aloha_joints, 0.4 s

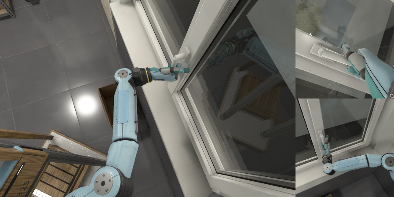R joints -49 74 66 75 15 -81 29, 451 780 1395, 26 95 18, 96 -25 -9, 0, tips 64 97 79, 22 36 60, 5 40 52, -12 42 51, -29 43 59. Torso joints 886. Camera 448 378 2083, -7 27 -96, 91 41 5
[-0.856, 1.286, 1.159, 1.304, 0.255, -1.417, 0.508, 0.00, 0.064, 0.097, 0.079, 0.022, 0.036, 0.060, 0.005, 0.040, 0.052, -0.012, 0.042, 0.051, -0.029, 0.043, 0.059, 0.886]

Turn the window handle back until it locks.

[-0.911, 1.307, 1.199, 1.223, 0.291, -1.420, 0.527, 0.00, 0.065, 0.096, 0.080, 0.022, 0.038, 0.060, 0.005, 0.042, 0.053, -0.012, 0.042, 0.049, -0.029, 0.043, 0.057, 0.886]
